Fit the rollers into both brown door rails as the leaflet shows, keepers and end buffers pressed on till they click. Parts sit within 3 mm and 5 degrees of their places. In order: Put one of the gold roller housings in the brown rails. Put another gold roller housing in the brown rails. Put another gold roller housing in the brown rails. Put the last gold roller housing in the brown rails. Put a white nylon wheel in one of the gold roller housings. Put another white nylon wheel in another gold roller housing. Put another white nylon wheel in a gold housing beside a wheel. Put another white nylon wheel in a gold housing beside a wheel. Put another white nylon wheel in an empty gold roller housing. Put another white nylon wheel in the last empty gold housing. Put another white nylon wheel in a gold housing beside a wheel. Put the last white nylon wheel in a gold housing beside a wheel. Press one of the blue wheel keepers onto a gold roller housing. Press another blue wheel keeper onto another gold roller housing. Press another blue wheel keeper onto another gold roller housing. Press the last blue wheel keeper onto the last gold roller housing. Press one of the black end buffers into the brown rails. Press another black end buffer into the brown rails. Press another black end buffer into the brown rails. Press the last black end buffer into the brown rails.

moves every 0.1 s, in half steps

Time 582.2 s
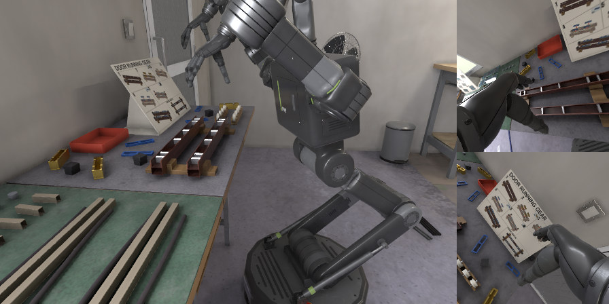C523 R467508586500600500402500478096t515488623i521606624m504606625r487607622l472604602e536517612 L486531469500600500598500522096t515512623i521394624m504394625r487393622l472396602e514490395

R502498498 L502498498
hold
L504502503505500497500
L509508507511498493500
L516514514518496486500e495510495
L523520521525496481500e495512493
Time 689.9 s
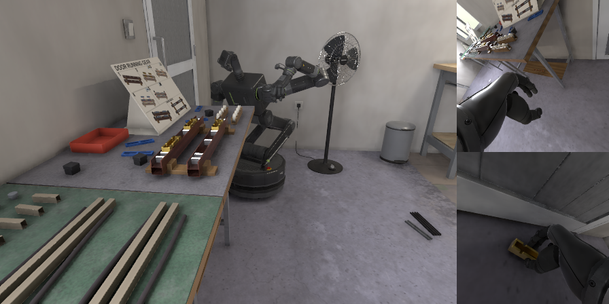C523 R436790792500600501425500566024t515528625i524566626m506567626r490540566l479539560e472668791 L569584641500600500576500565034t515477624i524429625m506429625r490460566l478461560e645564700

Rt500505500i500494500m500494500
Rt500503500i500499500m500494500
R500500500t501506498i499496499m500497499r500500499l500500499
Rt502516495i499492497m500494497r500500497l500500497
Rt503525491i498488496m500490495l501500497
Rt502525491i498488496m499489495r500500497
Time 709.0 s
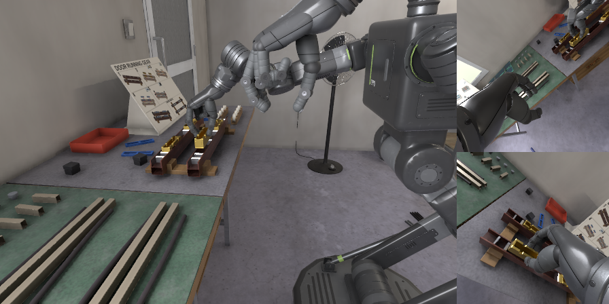C523 R481562438500600500401500516019t516530625i524563626m505563625r490543556l478542551e545536500 L520522350500600500595500468034t515477624i524429625m506429625r490460566l478461560e605498301

R502500502500502500500
hold
R502498502500500500500
hold
hold
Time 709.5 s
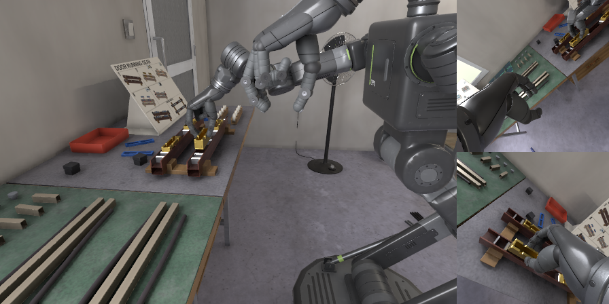C523 R481562438500600500401500516019t516530625i524563626m505563625r490543556l478542551e545536500 L520522350500600501595500468034t515477624i524429625m506429625r490460566l478461560e605498301

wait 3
R502496500
R504494501
hold
R502496502
hold
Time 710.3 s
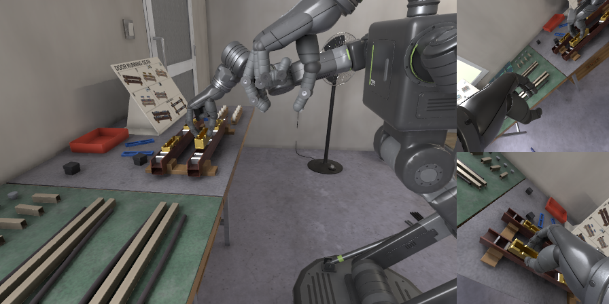C523 R481562438500600500401500516019t516530625i524563626m505563625r490543556l478542551e545536500 L520522350500600501595500468034t515477624i524429625m506429625r490460566l478461560e605498301

Rt502525491i498487496m501490496
hold
R501500504498500500500
R501502508496498501500
R501504508497498510500
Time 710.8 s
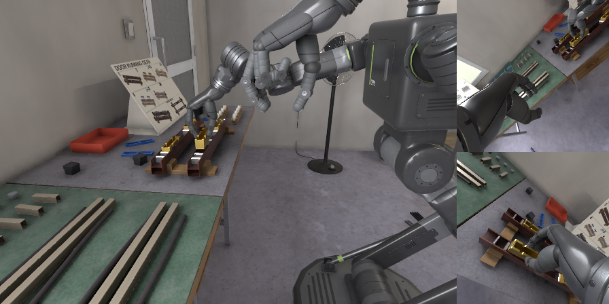C523 R481562439500600499401500516019t515530625i525563626m507564625r490543556l478542551e546536501 L520522350500600501595500468034t515477624i524429625m506429625r490460566l478461560e605498301

R503504505502500518500
R508506501503500521500
R508508499504500517500
R506506501501500510500
R504502501
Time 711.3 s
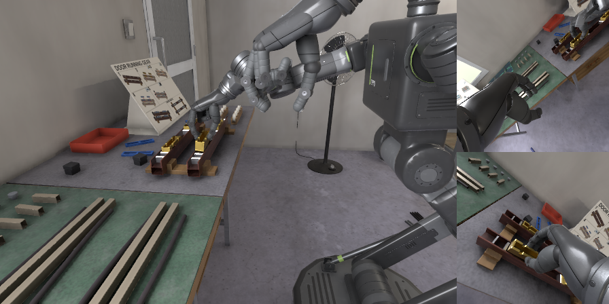C523 R482564439487599500402488515019t515530625i525563626m507564625r490543556l478542551e547540504 L521522350500600501595500468034t515477624i524429625m506429625r490460566l478461560e605498301

R508500501
R510500499
R508502501
R502504502500500498500
R498506502499500492500
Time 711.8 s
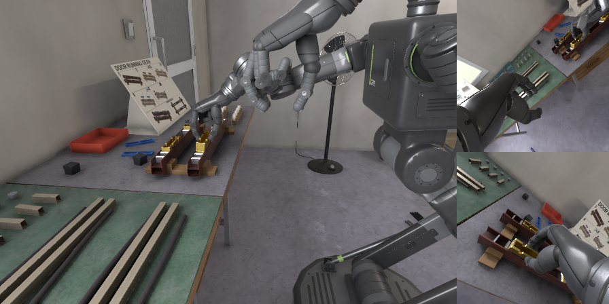C523 R482565439487599500402487516019t516530625i525564626m507564625r490543556l478542551e548541505 L520522350500600501595500468034t515477624i524429625m506429625r490460566l478461560e605498301

R494508503498500488500
R494508501498498486500
R496510501498498488500
R496510501498500488500
R497508504497500490500
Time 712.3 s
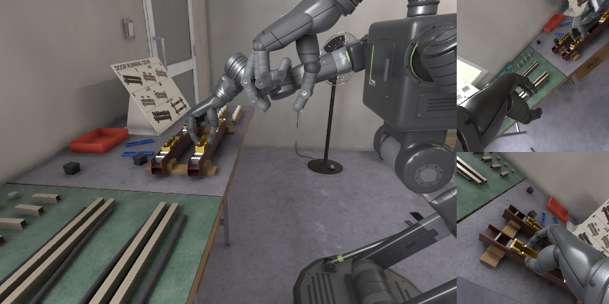C523 R481568439496600498401497515019t516530625i525564626m507564625r490543556l478542551e547540502 L521522350500600500595500468034t515477624i524429625m506429625r490460566l478461560e605498301

R499504504
hold
hold
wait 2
Rt501513496i499493498m499494498
Rt500501500i500499500m500499500
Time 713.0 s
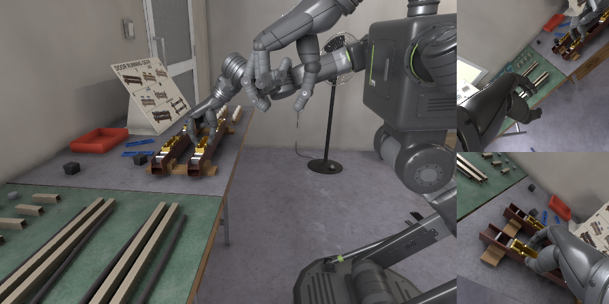C523 R481569439500600498401500515019t516530625i525564626m507564625r490543556l478542551e547540502 L521522350500600501595500468034t515477624i524429625m506429625r490460566l478461560e605498301

Rt500499500i500501500m500501500
Rt500499500i500502500m500502500
Rt500499499i500503500m500503500
R500500502t500499500i500503500m500504501
Rt500495500i500506500m500509501r500498503l501498502
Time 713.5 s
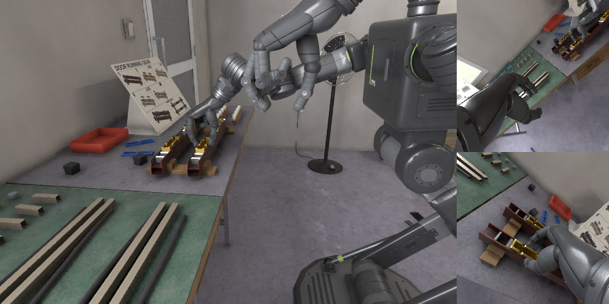C523 R481569439500600498401501515026t516526625i525567626m507567625r490543556l478542551e547540502 L521522350500600501595500468034t515477624i524429625m506429625r490460566l478461560e605498301

Ri499505500m500506501r500497504l501497503
Rt500497500i499503500m500503500r500498506l500499504
Rl500499503
R502488502r500500503
R502472502r500500502l500500502
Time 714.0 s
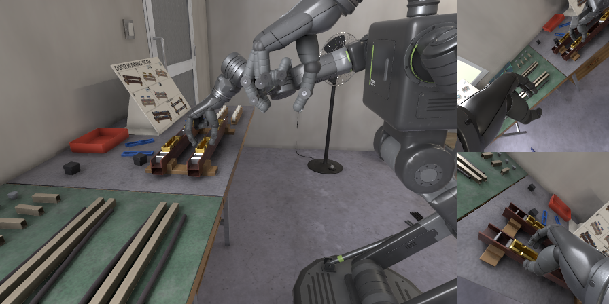C523 R481568439500600498401501515034t515522625i524571626m507572625r490540563l478539556e547540502 L521522350500600501595500468034t515477624i524429625m506429625r490460566l478461560e605498301

R507462521t500505500i500495500m500495500r500500504l501500504e496480518
R517466555t500508499i500495499m499497499r500500503l501500503e504486547
R522478588t500503500m500498500l501500502e516498577
R528490605t500504499i500497499m500498499
R529496611t500510498i499494499m500494499r500500498l500500499
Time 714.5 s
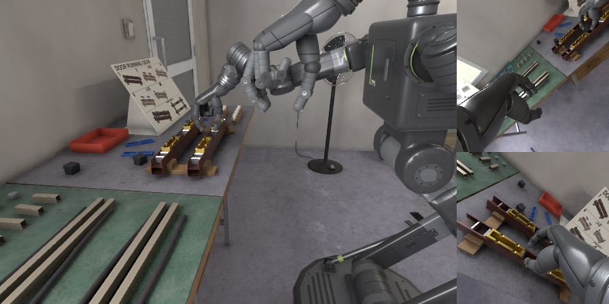C523 R485563453500600498401500515024t515528624i524566625m507568625r490540566l479539559e549539515 L521522350500600501595500468034t515477624i524429625m506429625r490460566l478461560e605498301

R529498609502502498500t500501500i500501500m500499500r500500501l500500501
R529500609t499497501i500502501m500500501r500500501
R529498609r500500501l500500501
R529500611500500500500e557498587
R529498611t500499500e561494585
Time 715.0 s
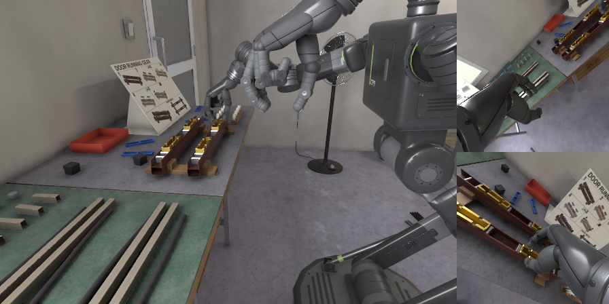C523 R492563482500600499401500516024t515528625i524567626m507566626r490540566l479539560e561541537 L521522350500600501595500468034t515477624i524429625m506429625r490460566l478461560e605498301

R529500611e564492579
R529500611
R529498609
R529498611502500500500
R529498611
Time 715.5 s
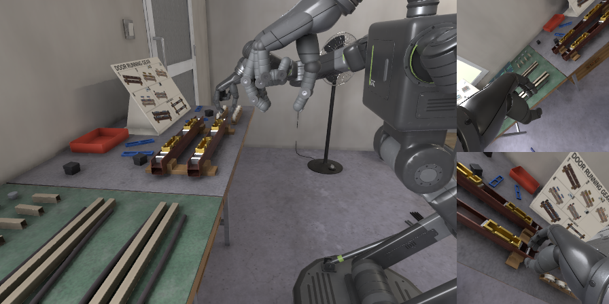C523 R499563509500600499401500516024t515527625i524566626m507566626r490540566l479539560e578539555 L521522350500600501595500468034t515477624i524429625m506429625r490460566l478461560e605498301

R529500611
R529500611
R528500607
R523504594e564474533
R517512567e547480523
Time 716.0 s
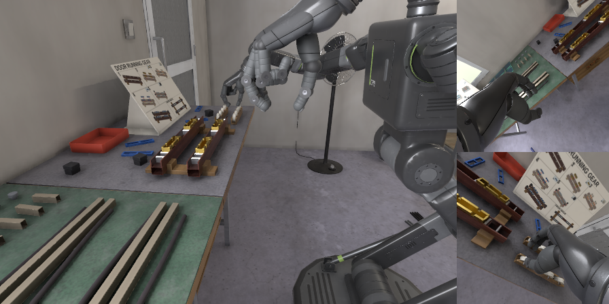C523 R505563533500600499401500516024t515527625i524566626m507566626r490540566l479539560e596534566 L521522350500600501595500468034t515477624i524429625m506429625r490460566l478461560e605498301

R511520540
R504524517
R499516504
hold
R500502500
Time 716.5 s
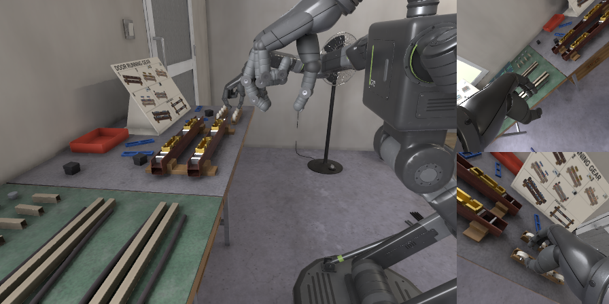C523 R506567538500600499401500516024t515527625i524566626m507566626r490540566l479539560e600533568 L521522350500600500595500468034t515477624i524429625m506429625r490460566l478461560e605498301

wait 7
R498498500
hold
hold
hold
R500512500502502498500
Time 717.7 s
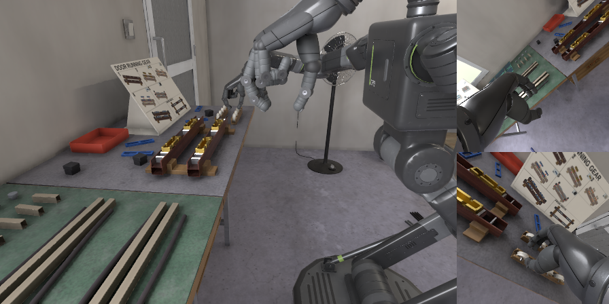C523 R506567537500600499401500516024t515527625i524566626m507566626r490540566l479539560e600533567 L521522350500600500595500468034t515477624i524429625m506429625r490460566l478461560e605498301

R498522498
R498530498
R500530500t500504500i500496500m500497500
R500526502t500506500i500494500m500494500
R500518502i500494500
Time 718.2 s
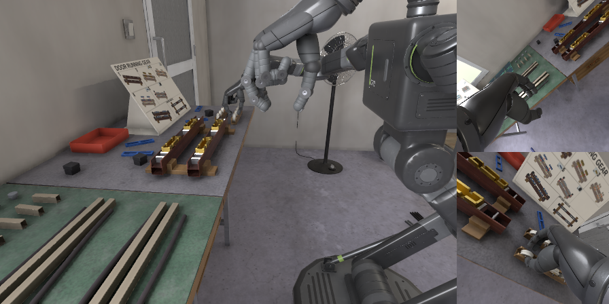C523 R506574537501600500401501517018t515530625i524563626m507564626r490540566l479539560e600536567 L521522350500600500595500468034t515477624i524429625m506429625r490460566l478461560e605498301

R500508500t500505500i500494500m500494500
Rt500505500i500494500m500494500
Rt500505500i500493500m500494500
Rt500503499i500497499m500498499
Rt501509497i499496498m499497498r500500498l500500499
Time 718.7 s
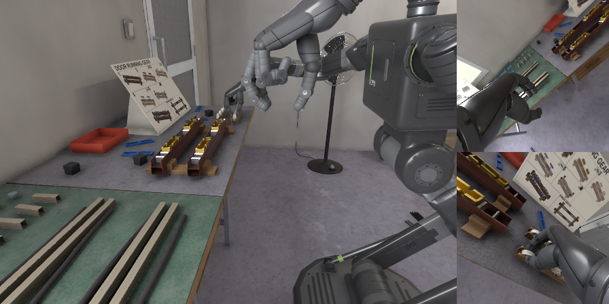C523 R506574537500600500401500517009t515534625i524557627m507558626r490540566l479539560e600536567 L521522350500600500595500468034t515477624i524429625m506429625r490460566l478461560e605498301

Rt502515495i498494497m499495497r500500497l501500497
Rt502516494i498493497m499494496
R500496500t502516494i498492497m500492496r500500497l501501497
R500484500t502515495i499491497r500500497l501500497
R498464500
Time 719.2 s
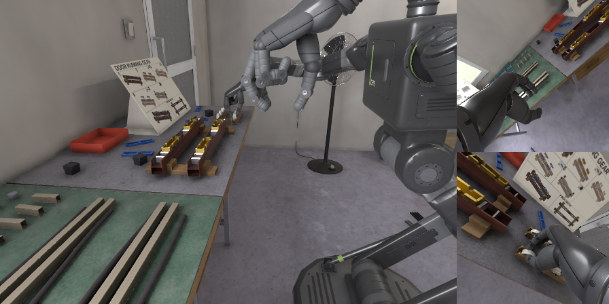C523 R506574537501600500401500517007t515536624i524558626m507558625r490540562l479540556e600536567 L521522350500600500595500468034t515477624i524429625m506429625r490460566l478461560e605498301

R497438495r500500497l500500498
R494418483
R486420458i498492497m499493497r500501497l500500498
R475432432
R468456411l500501498
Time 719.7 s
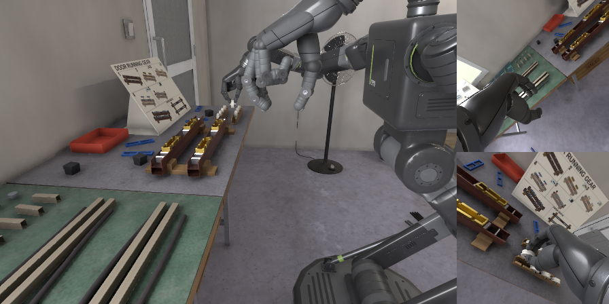C523 R503557530500600500401500517007t515535624i524557626m506558625r491541558l479539553e592533564 L521522350500600500595500468034t515477624i524429625m506429625r490460566l478461560e605498301

R463474400r499501498e417502456
R463490398
R463494398
R465498400r500502499l500501499
R466500407
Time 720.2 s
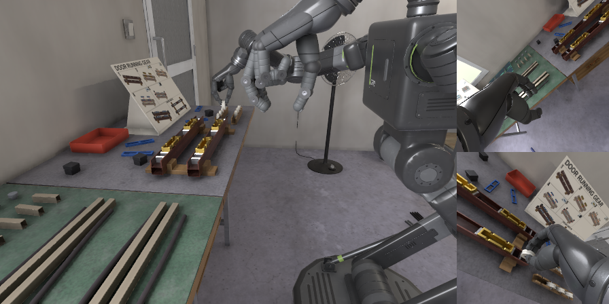C523 R494554505501600500401501517007t515535624i524557626m506558625r490542556l478541551e572535552 L521522350500600500595500468034t515477624i524429625m506429625r490460566l478461560e605498301

R476508428
R484518451
R493522479
R499520494
R502512502
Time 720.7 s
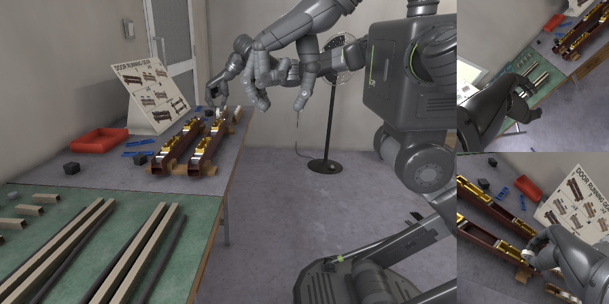C523 R490558494501600501401500517007t515535624i524557626m506558625r490543556l478541551e565537544 L521522350500600500595500468034t515477624i524429625m506429625r490460566l478461560e605498301

hold
hold
hold
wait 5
R501498504
hold
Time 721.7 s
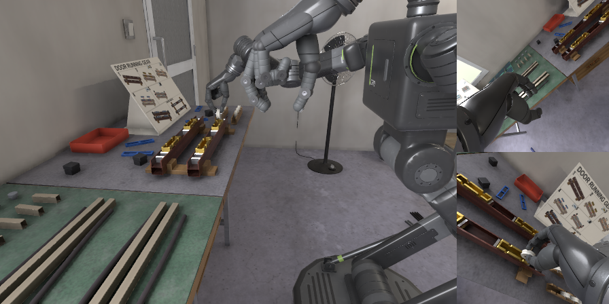C523 R491559494500600501401500517007t515535624i524557626m506558625r490543556l478541551e566537544 L521522350500600501595500468034t515477624i524429625m506429625r490460566l478461560e605498301

hold
hold
R504504501499500506500
R504510501501500508500
R504516503501502508500
R502518502
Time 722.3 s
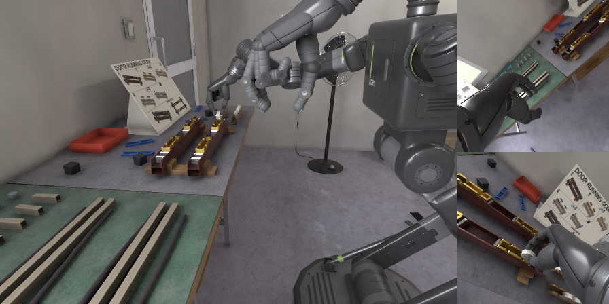C523 R491561494496600501402496518007t515535624i524557626m506558625r490543556l478541551e567539545 L521522350500600501595500468034t515477624i524429625m506429625r490460566l478461560e605498301

R502520502
R502518500
R502516502
R500514502
R500510502
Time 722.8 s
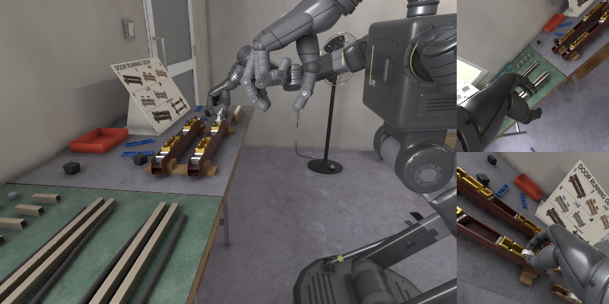C523 R491565494496600501402496518007t515535624i524557626m506558625r490543556l478541551e569541545 L521522350500600501595500468034t515477624i524429625m506429625r490460566l478461560e605498301

R502506502
R502502502
hold
hold
Rt501508498i499495499m500497499
Rt499500500i500499500m500499500
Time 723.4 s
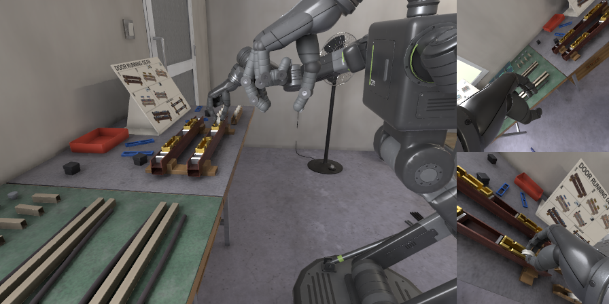C523 R491566494496600501402496518008t515535624i524557626m506558625r490543556l478541551e569542545 L521522350500600501595500468034t515477624i524429625m506429625r490460566l478461560e605498301

Rt500499500i500501500m500501500
Rt500499500i500502500m500502500
Rt500499500i500503500m500503500
Rt500498500i500503500m500503500
Rt500495500i500506500m500505500r500498504l500500502
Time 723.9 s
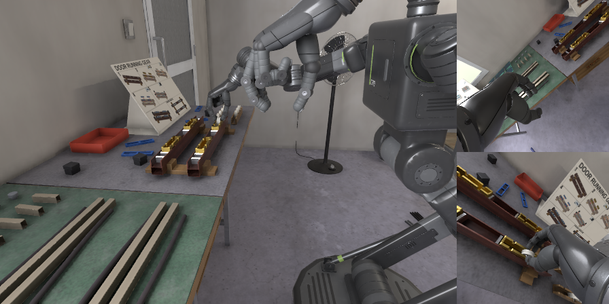C523 R491566494496600501402496518014t515532625i524561626m507562626r490543556l478541551e569542545 L521522350500600501595500468034t515477624i524429625m506429625r490460566l478461560e605498301

Rt500496500r500499503l500499503
Rr500498507l501498506
Rr500500504l500499503
Rr500500504
Ri499500500r500500502l500500502
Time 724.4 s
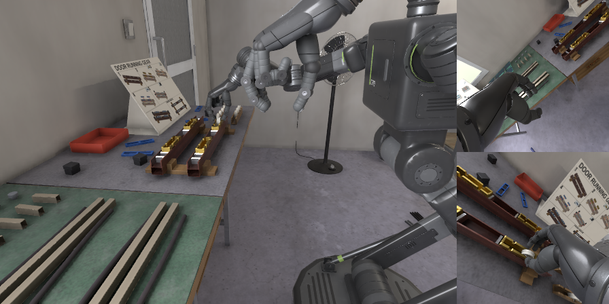C523 R491566494496600501402496518021t514529625i524565626m507565626r490542563l478540555e569542545 L521522350500600501595500468034t515477624i524429625m506429625r490460566l478461560e605498301

R502490502r500500502
R502474502
R501464522t501499500i500501500m500501500r500500502l500500502e500476512
R500468557500498498500r500499501
R502482591r500499501
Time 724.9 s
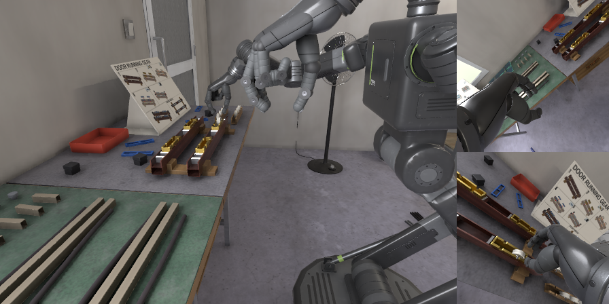C523 R491560501497600501402496517023t515528625i524566626m507566626r490541565l478540559e570538548 L520522350500600501595500468034t515477624i524429625m506429625r490460566l478461560e605498301

R501494611498500498500l501500501
R500504617498500498500i500500499
R500506617
R500506615500500498500
R502506615500500498500e546482535
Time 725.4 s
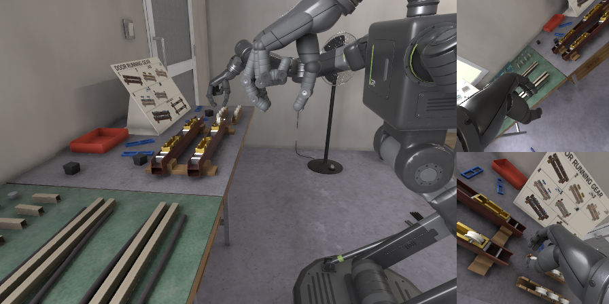C523 R491561528498600500401498517023t515528625i524566625m507566626r490540566l479540559e582536558 L521522350500600501595500468034t515477624i524429625m506429625r490460566l478461560e605498301

R502506617
R502506615500500498500
R501510597
R500518573
R500524544500500500500
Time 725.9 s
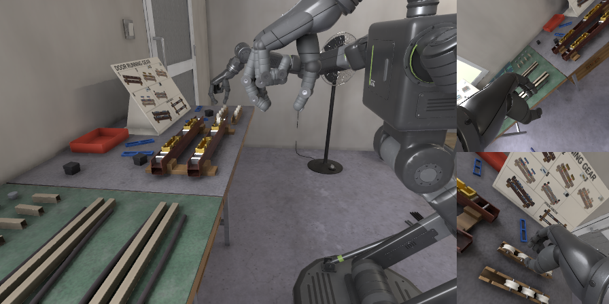C523 R491565552500600500401500517023t515528625i524566625m507566626r490540566l479540559e589533563 L521522350500600500595500468034t515477624i524429625m506429625r490460566l478461560e605498301

R500522518
R499516504
R502508500500500500500
hold
hold
R500498500
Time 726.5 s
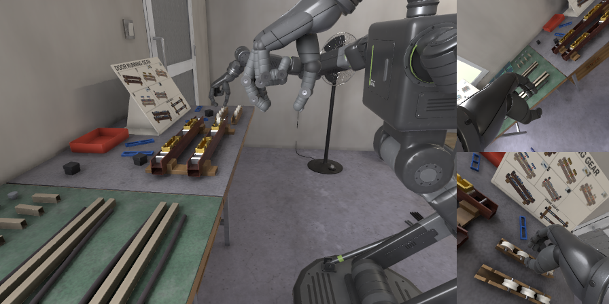C523 R491567553500600500401500517023t515528625i524566625m507566626r490540566l479540559e591534564 L521522350500600500595500468034t515477624i524429625m506429625r490460566l478461560e605498301

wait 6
R500498498
hold
hold
hold
R498510500
